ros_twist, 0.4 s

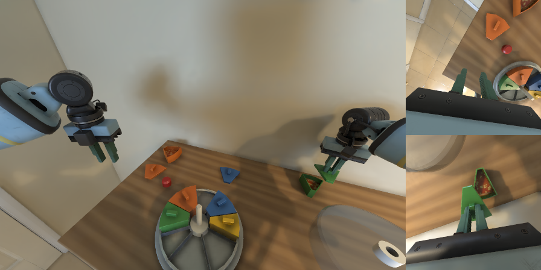R 615 -402 98, 0 0 -100, 38 92 0, 11. L 449 350 200, 0 0 -100, 15 -99 0, 31. Base. Camera 181 14 478, 84 13 -53, 15 -99 0

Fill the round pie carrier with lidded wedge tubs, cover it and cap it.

right_twist: {linear: {x: -0.032, y: 0.086, z: -0.029}, angular: {x: 0.00, y: 0.00, z: -0.01}}
right_gripper: {position: 0.000}
left_twist: {linear: {x: 0.000, y: 0.000, z: 0.000}, angular: {x: 0.00, y: 0.00, z: 0.00}}
left_gripper: {position: 0.031}
cmd_vel: {linear: {x: 0.000, y: 0.000}, angular: {z: 0.000}}
